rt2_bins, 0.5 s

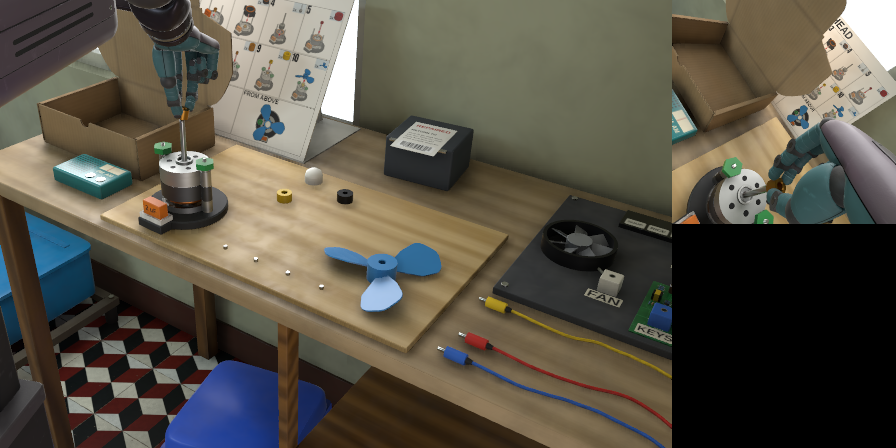R 474 -5 183, 2 0 -100, 100 7 2, 9, tips 15 31 124, 23 53 125, 6 56 125, -10 43 56, -22 41 51. Base. Camera -455 -411 583, 84 16 -51, 20 -98 3

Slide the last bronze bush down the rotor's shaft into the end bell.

0 128 131 129 94 110 130 255 128 128 128 128 128 128 128 127 128 128 128 128 128 128 128 128 128 128
